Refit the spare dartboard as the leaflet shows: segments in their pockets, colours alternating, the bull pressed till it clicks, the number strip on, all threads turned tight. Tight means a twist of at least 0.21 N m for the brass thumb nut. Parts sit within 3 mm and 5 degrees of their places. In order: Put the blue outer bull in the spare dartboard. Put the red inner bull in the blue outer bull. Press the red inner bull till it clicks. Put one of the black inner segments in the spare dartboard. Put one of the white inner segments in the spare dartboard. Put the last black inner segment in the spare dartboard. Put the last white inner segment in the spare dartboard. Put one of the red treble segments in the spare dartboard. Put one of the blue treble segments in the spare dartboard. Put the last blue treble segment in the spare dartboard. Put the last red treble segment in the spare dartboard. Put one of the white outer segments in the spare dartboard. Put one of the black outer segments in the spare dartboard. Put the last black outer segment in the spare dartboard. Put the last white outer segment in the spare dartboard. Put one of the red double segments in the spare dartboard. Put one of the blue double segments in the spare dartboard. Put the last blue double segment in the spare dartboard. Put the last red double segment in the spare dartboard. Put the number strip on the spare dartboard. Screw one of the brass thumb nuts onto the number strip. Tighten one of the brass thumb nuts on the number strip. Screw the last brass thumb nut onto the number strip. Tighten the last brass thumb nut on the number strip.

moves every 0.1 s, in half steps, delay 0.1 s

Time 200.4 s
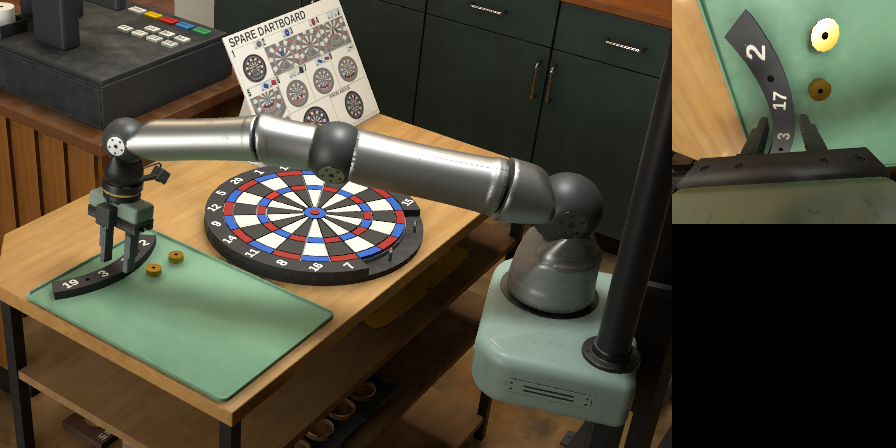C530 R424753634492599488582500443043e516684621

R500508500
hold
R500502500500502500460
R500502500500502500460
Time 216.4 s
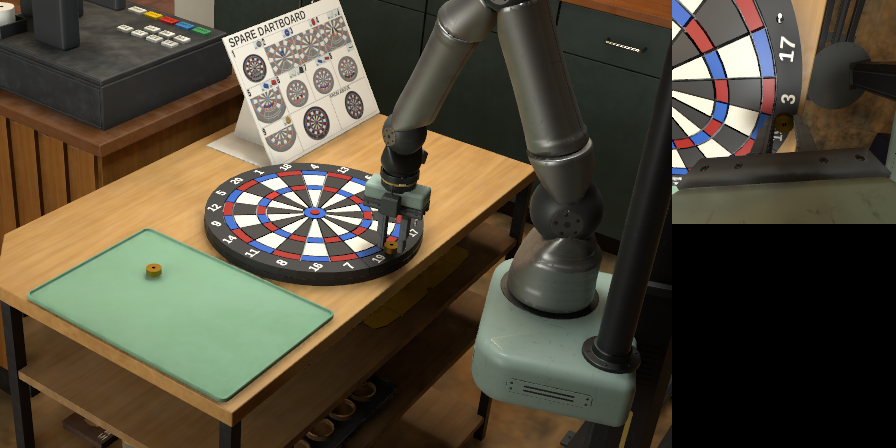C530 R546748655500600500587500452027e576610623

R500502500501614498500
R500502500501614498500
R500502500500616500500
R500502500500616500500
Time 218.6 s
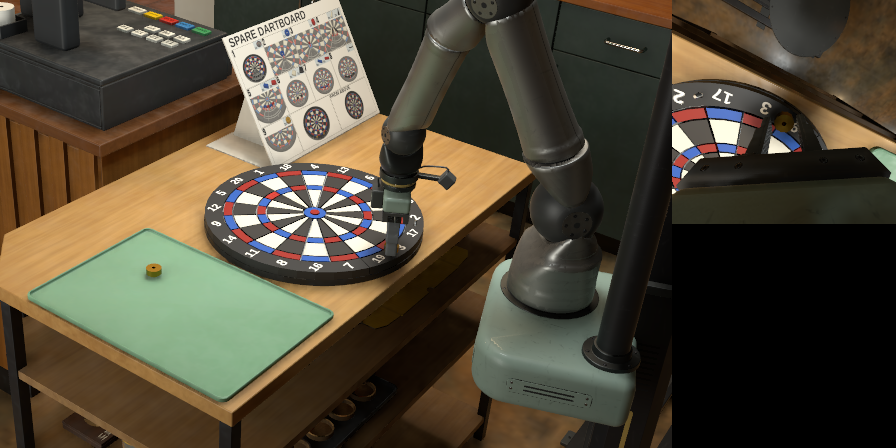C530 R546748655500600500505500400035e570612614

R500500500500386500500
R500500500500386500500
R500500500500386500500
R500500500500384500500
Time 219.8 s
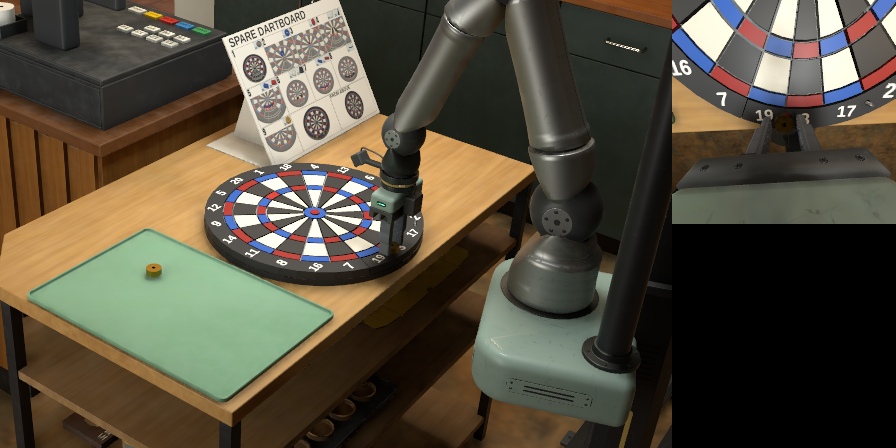C530 R546748655500600500544500590035e580610629

R500500500500386500500
R500500500500384500500
R500500500500384500500
R500500500500386500500
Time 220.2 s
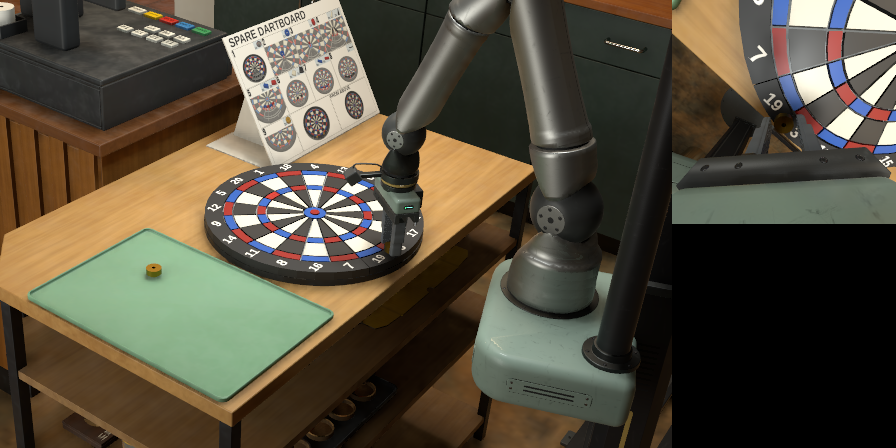C530 R546748655500600500459500591035e583610633

R500500500500386500500
R500500500500384500500
R502500501500386500500
R500500500500386500500
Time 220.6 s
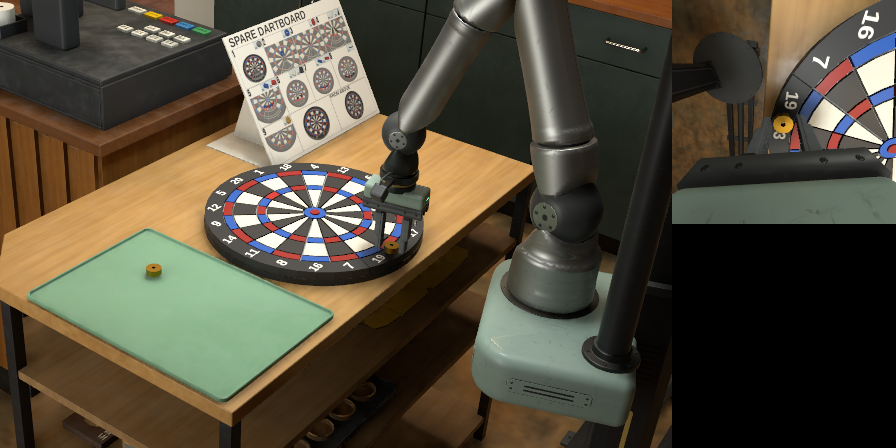C530 R546748655500600500404500527035e586610637

R500500500500386500500
R500500500500386500500
R500500500500386500500
R500500500500386500500
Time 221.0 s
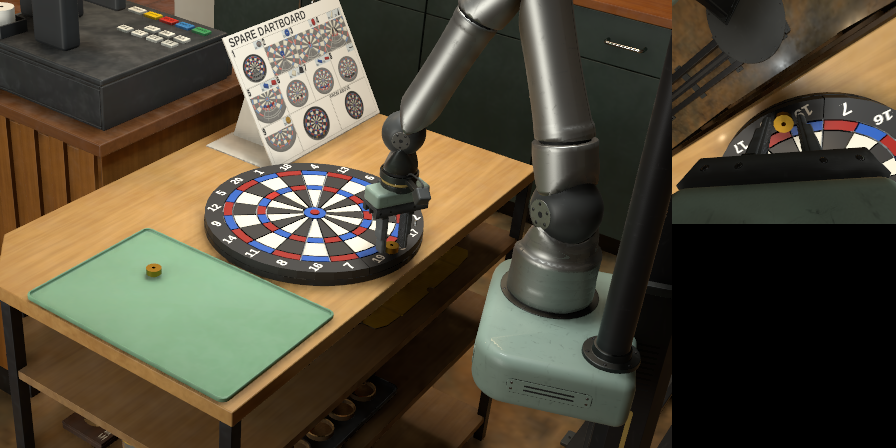C530 R546748655500600500412500453035e589611642

R500502500500392500500e522508535
R500502500500434500500
R500500500500478500482
hold
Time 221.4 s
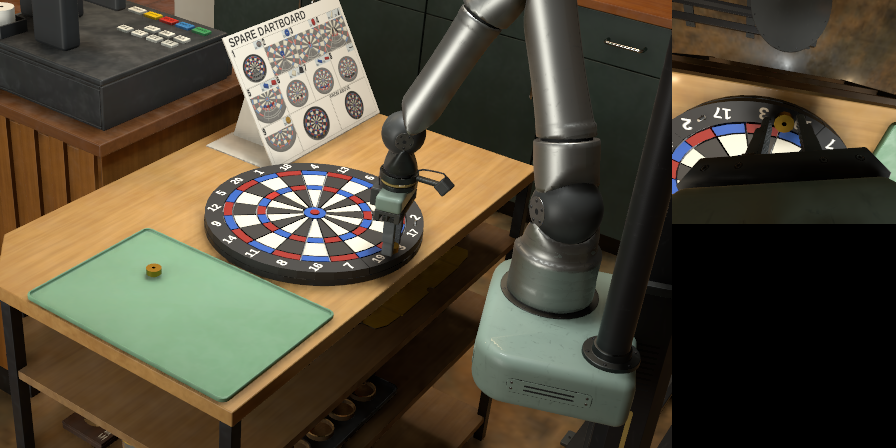C530 R546748655500600500466500406034e592612648

R500500500
hold
R500500500500508500500
R500500500500550500500
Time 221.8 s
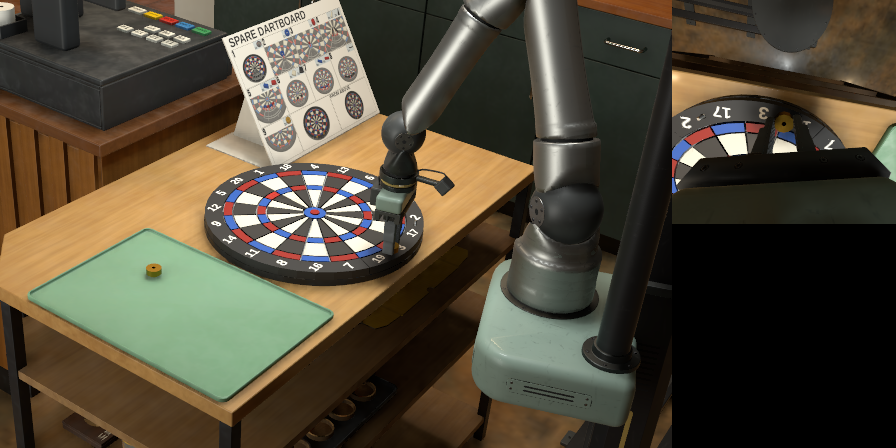C530 R546748655500600500466500406025e592612648

R500500500500594500500
R500500500500612500500
R500500500500614500500
R500500500500614500500
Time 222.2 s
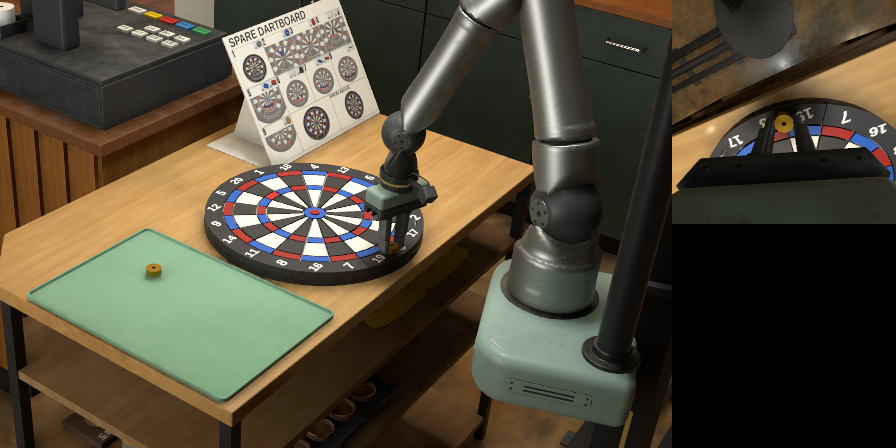C530 R546748655500600500414500449025e590611644

R500500500500614500500
R498500499500614500500
R498500499500616500500
R498500499500616500500
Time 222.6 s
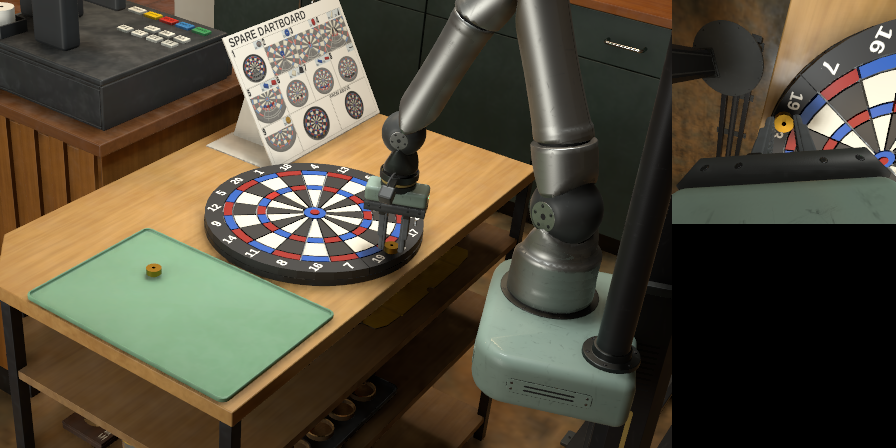C530 R546748655500600500406500533025e587610639

R498500499500614500500
R498500499500614500500
R498500499500614500500
R497500501500616500500
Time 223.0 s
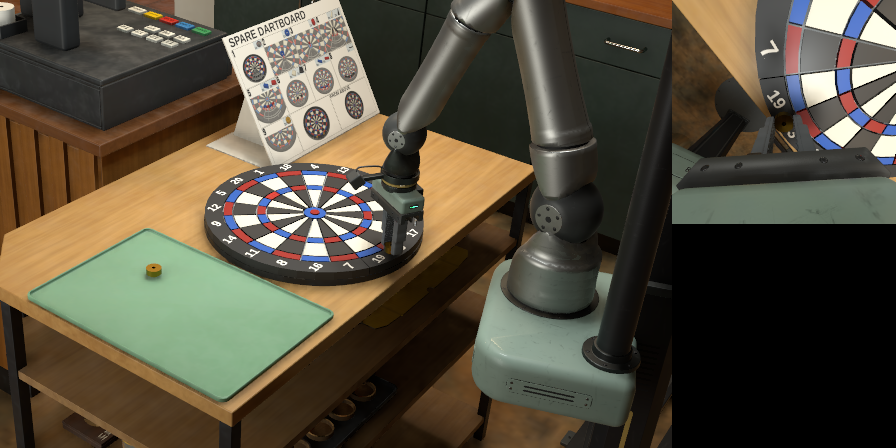C530 R546748655500600500465500594025e584610635

R496498500500616500500
R497498501500616500500
R497498501500614500500
R497498501500614500500
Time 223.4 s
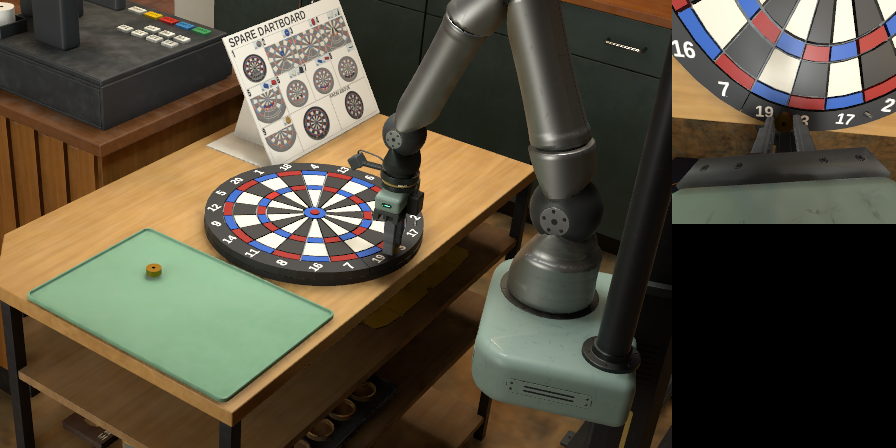C530 R546748655500600500551500586025e581610631

R497498501500614500500
R497498501500616500500
R497498501500616500500
R497498501500614500500
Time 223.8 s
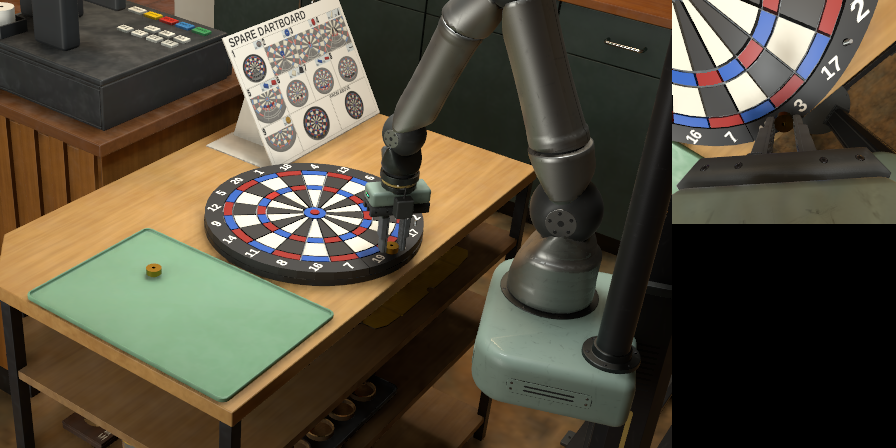C530 R546748655500600500599500516025e578610627

R499498502500614500500
R499498502501614498500
R499498502501614498500
R499498502500616500500
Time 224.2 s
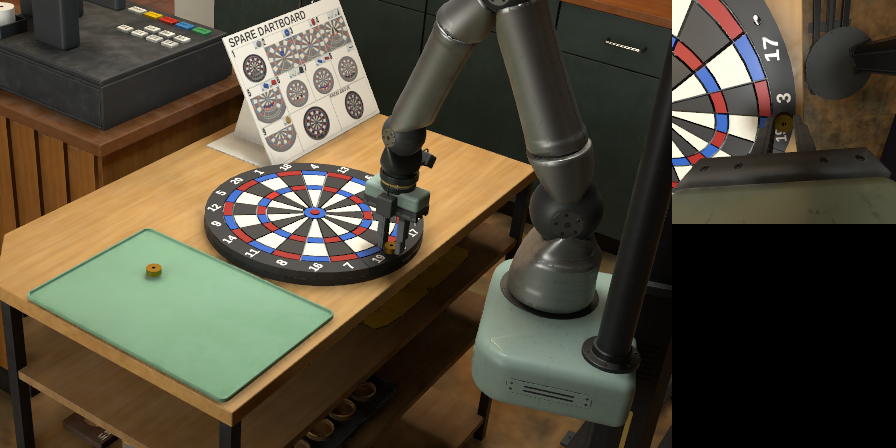C530 R546748655500600500576500435025e575611622

R499498502500616500500
R499498502500614500500
R500498500501614498500
R500498500501614498500
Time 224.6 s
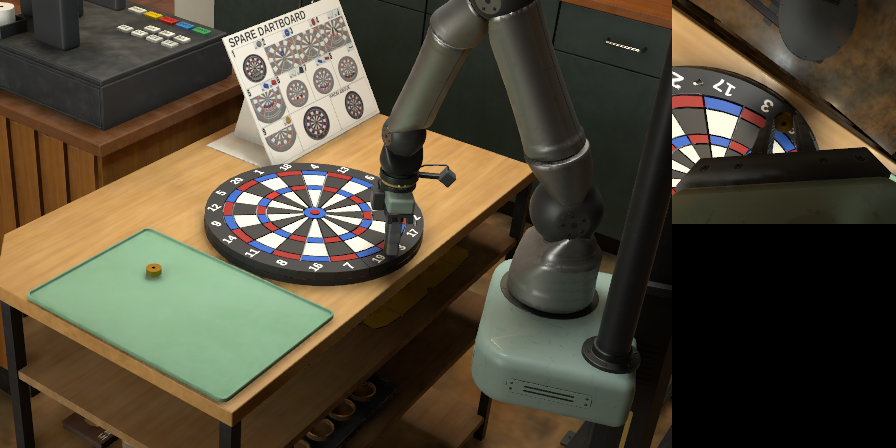C530 R546748655500600500498500400025e572612617

R500498500500608500500
R500498500500566500500
R500498500500522500500
hold
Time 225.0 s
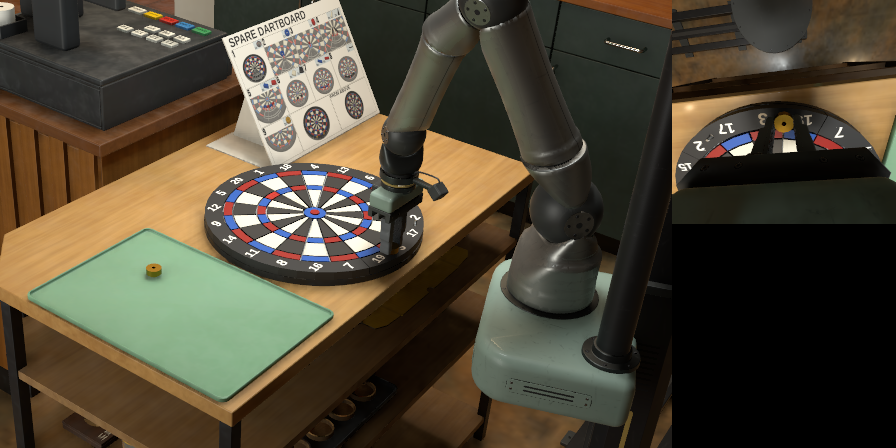C530 R546748655500600500440500420025e568613612

hold
R500498500500500500510
hold
hold
hold
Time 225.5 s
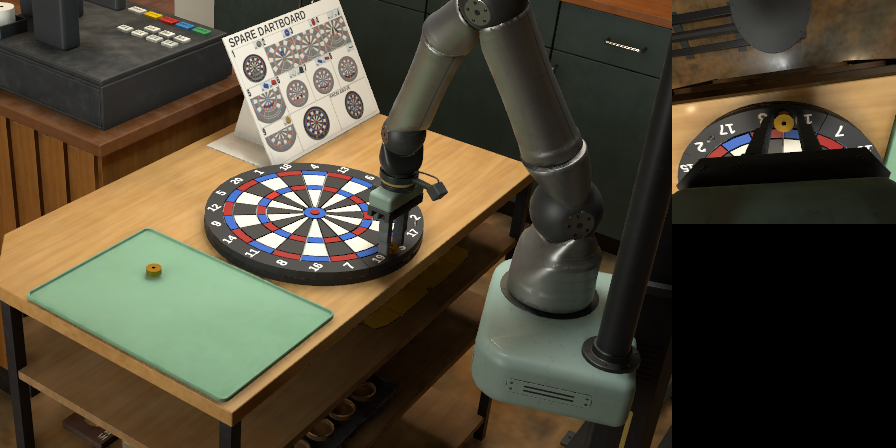C530 R546748655500600500439500421035e568613611

R501500498500472500500
R501500498500424500500
R500500500500392500500
R499500502500384500500
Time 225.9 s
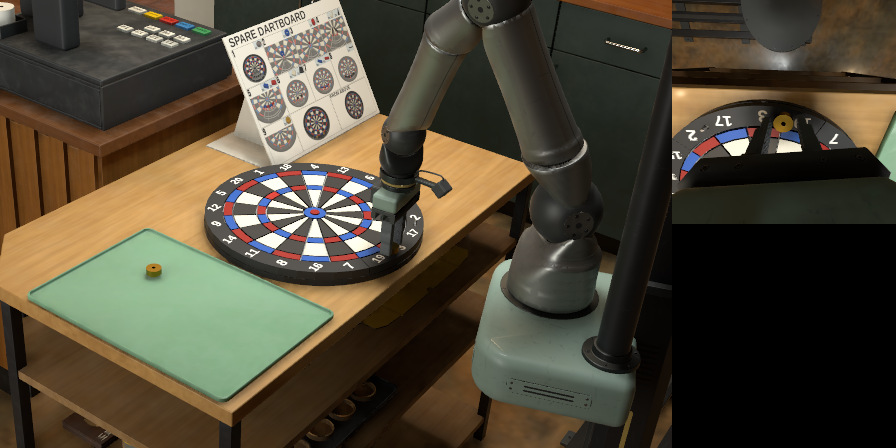C530 R546748655500600500462500407035e569613613

R500500500500384500500
R500500500500382500500
R500500500500382500500
R500500500500384500500
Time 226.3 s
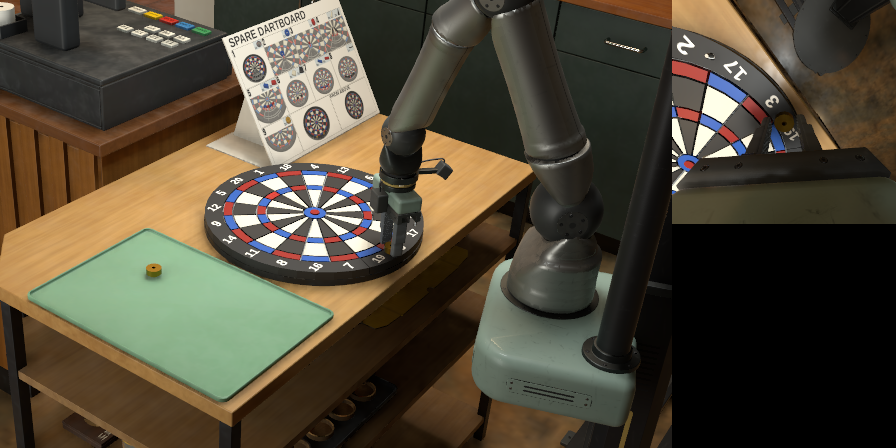C530 R546748655500600500549500413035e573611619

R500500500500384500500
R500500500498382499500
R500500500498382499500
R500498500500384500500
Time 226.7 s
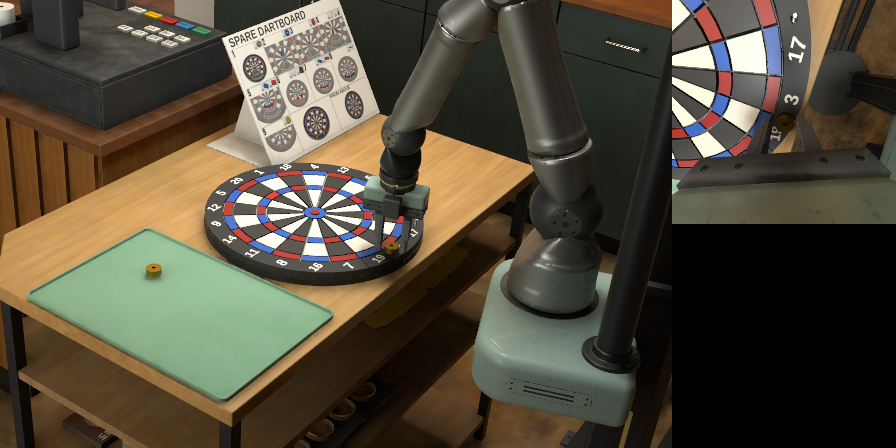C530 R546748655500600500599500483035e577610624

R500498500500384500500
R500500500500382500500
R500502500500384500500
R500500500500384500500
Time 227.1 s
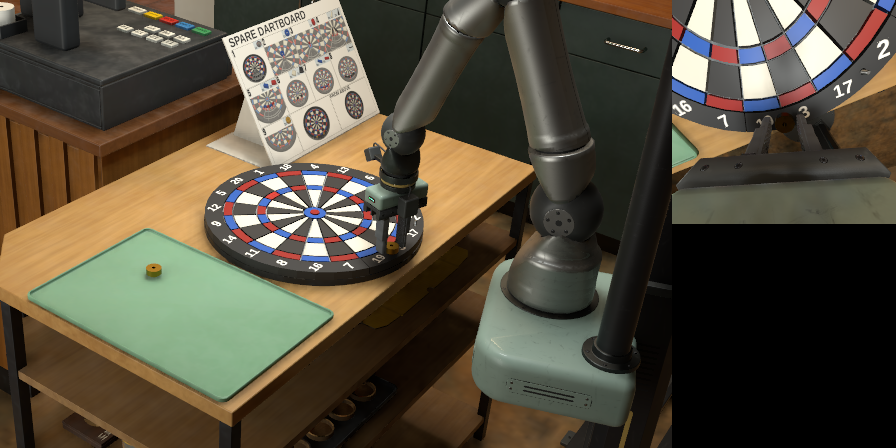C530 R545748655500600500574500567035e580610628

R500500500500384500500
R500500500500382500500
R502500501500382500500
R502500501500382500500
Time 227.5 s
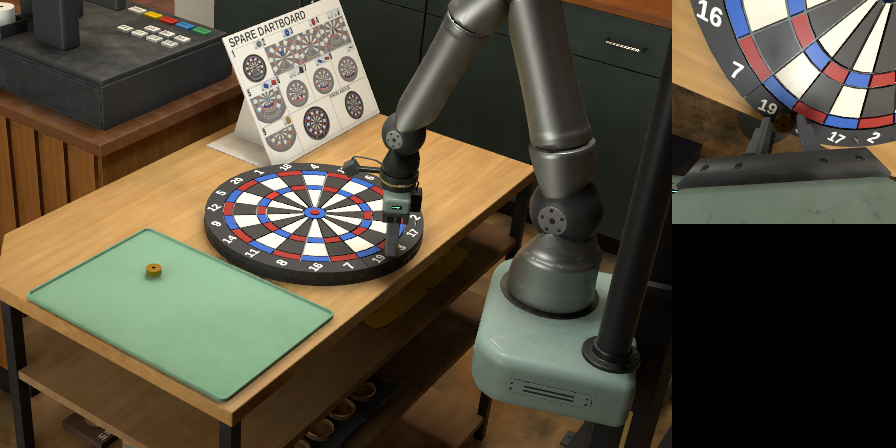C530 R545748655500600500494500600035e582610633

R500500500500384500500
R500500500500384500500
R500500500500382500500
R500500500500382500500
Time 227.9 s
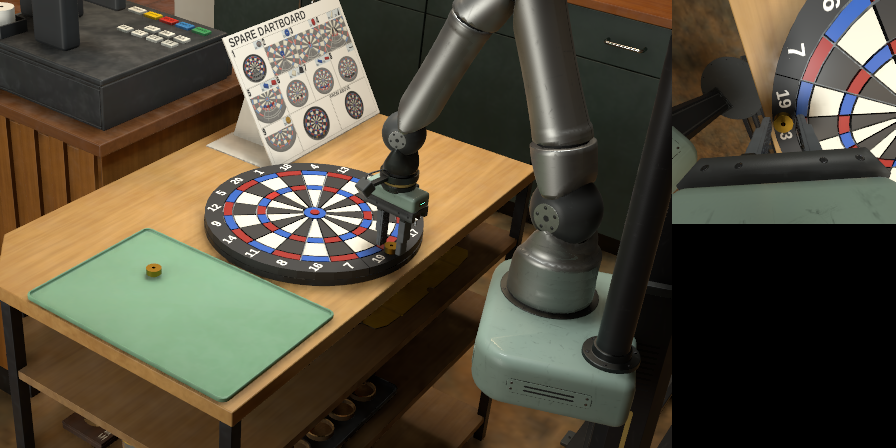C530 R546748655500600500419500558035e585610637

R500500500500384500500
R500500500500384500500
R500500500500384500500
R500500500500382500500
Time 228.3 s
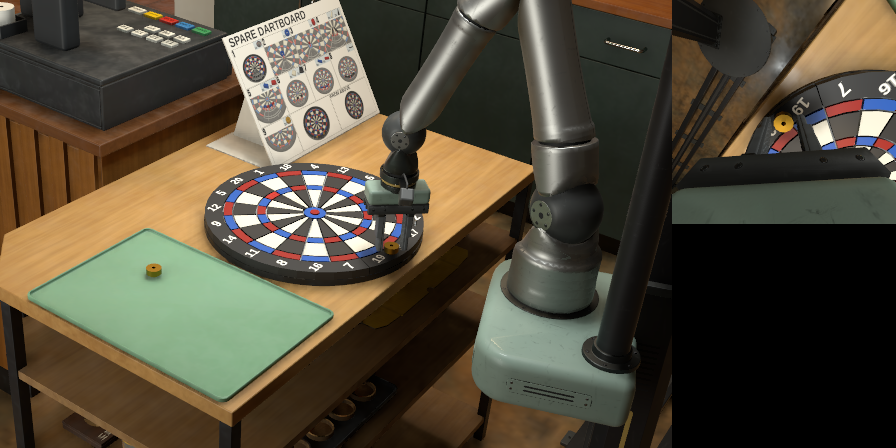C530 R546748655500600500404500473035e588611642

R500500500500408500500
R500500500500458500500
R500500500500490500481
hold
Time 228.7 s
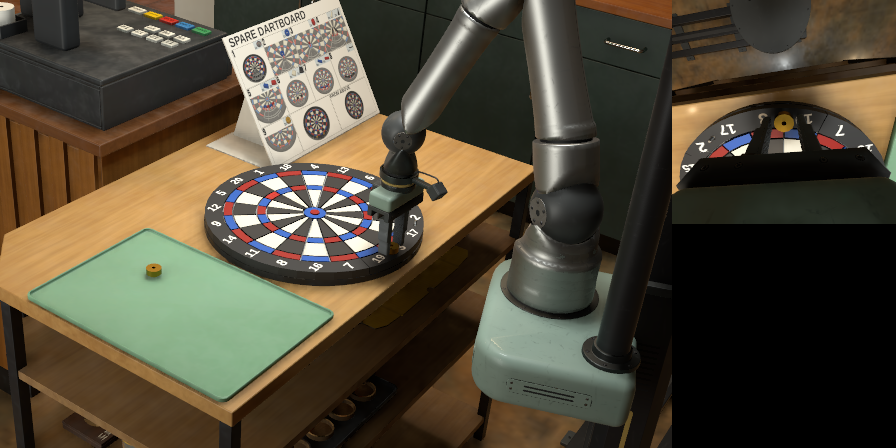C530 R546748655500600500439500421035e591612646

hold
hold
R500500500500528500500
R500500500500576500500
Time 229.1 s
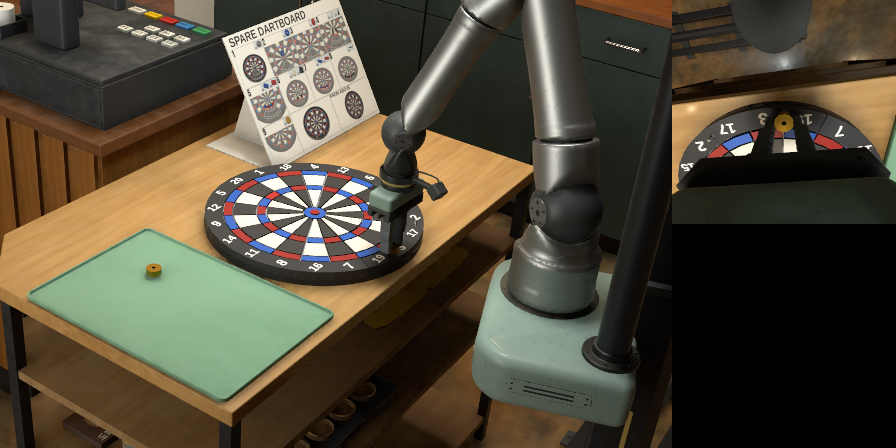C530 R546748655500600500437500422025e591612646

R500500500500606500500
R500500500500616500500
R500500500500618500500
R498500499500616500500
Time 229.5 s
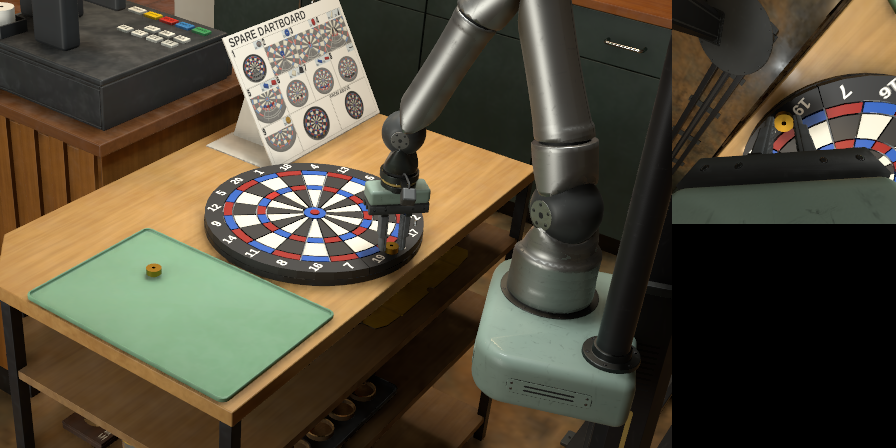C530 R546748655500600500402500479025e588611641

R498500499500616500500
R498500499500618500500
R498500499500618500500
R498500499500618500500
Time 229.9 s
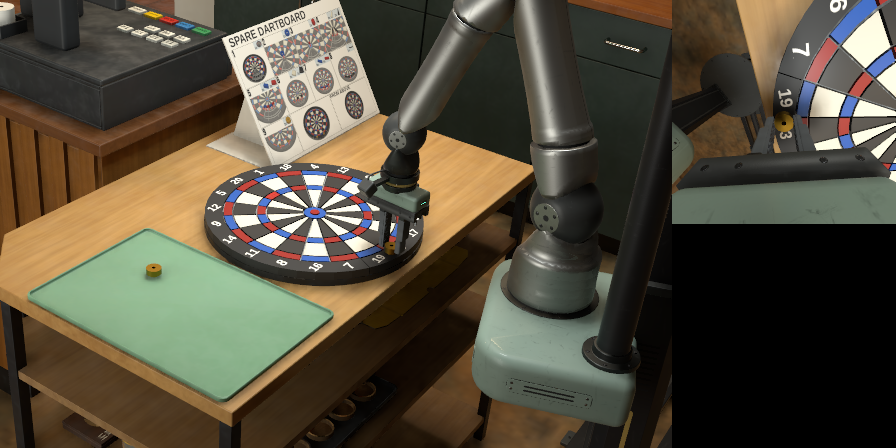C530 R546748655500600500431500572025e585610637

R496500498500616500500
R496500500500616500500
R496500500500618500500
R497500501500616500500
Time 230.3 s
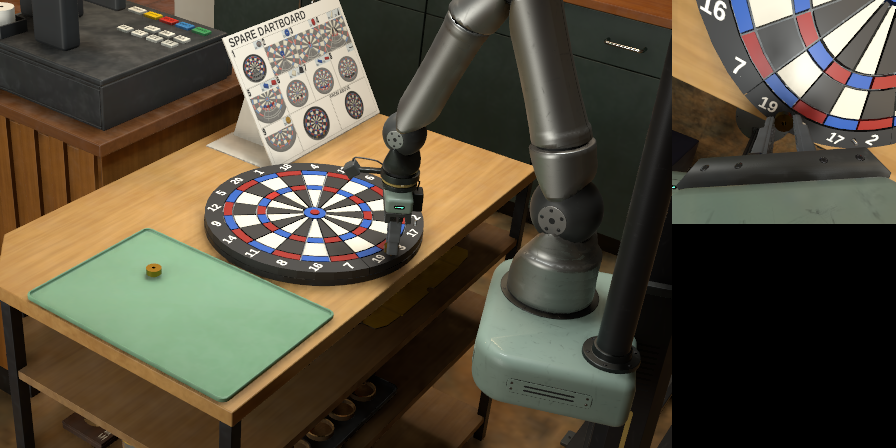C530 R546748655500600500513500599025e582610632

R497500501500616500500
R497500501500618500500
R497500501500618500500
R497500501502618501500
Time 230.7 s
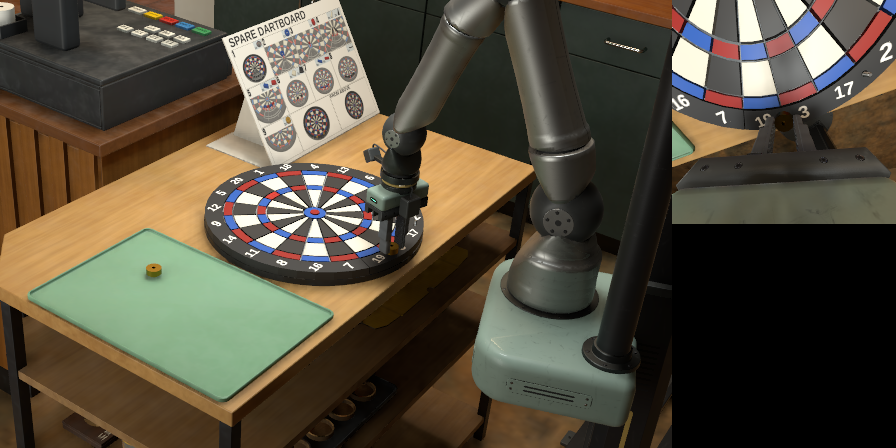C530 R546748655500600500585500552025e580610628

R497500501500616500500
R499500502500616500500
R499500502500618500500
R499500502501618498500
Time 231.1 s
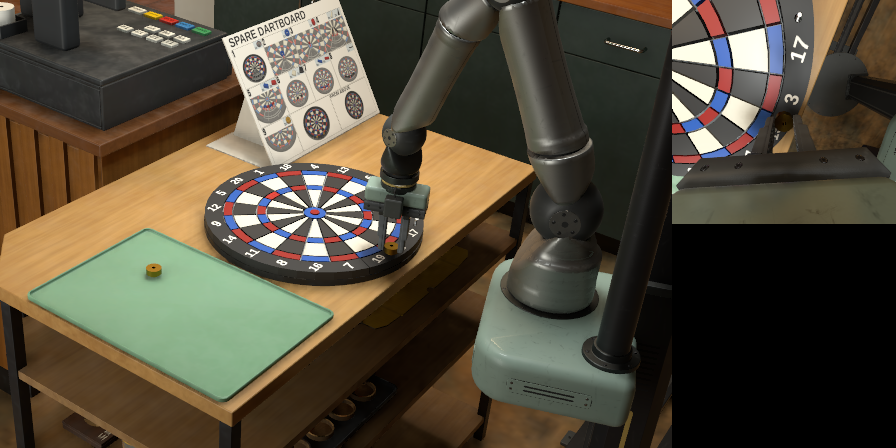C530 R546748655500600500594500466025e577610624

R499500502501618498500
R499500502500618500500
R499500502500616500500
R500500500501616498500
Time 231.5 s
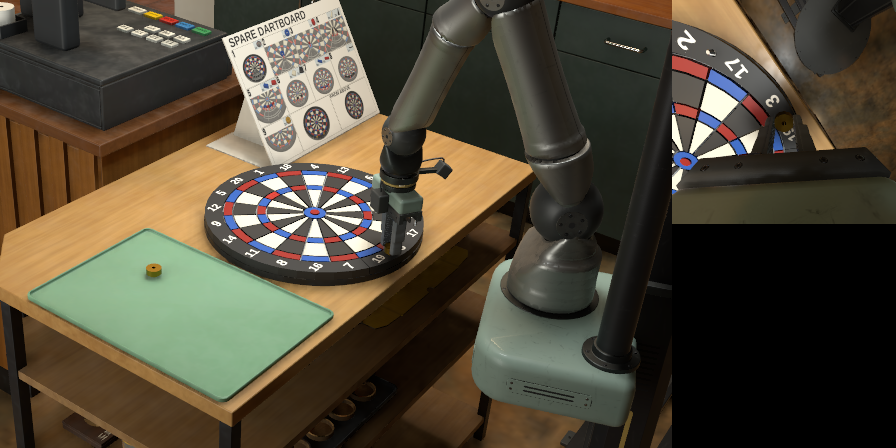C530 R546748655500600500532500405025e573611619

R500500500501618498500
R500500500500618500500
R500498500500590500500
R500498500500542500500
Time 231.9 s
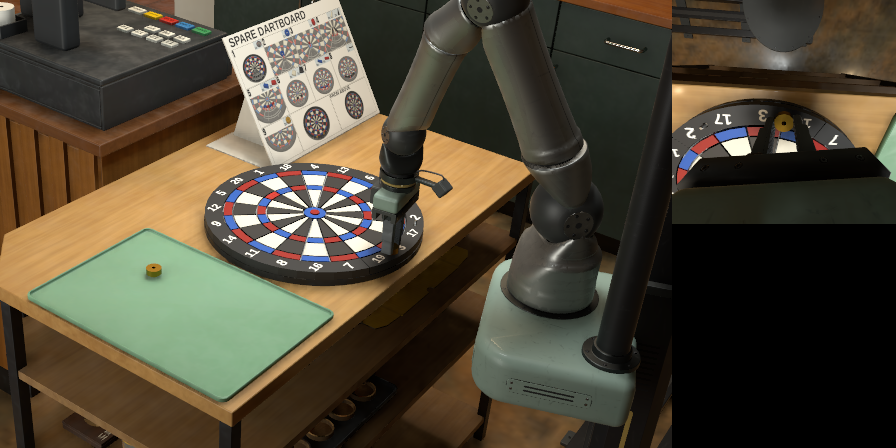C530 R546748655500600500448500414025e568613613

R500498500500510500500e502498501
Re505496504
hold
hold
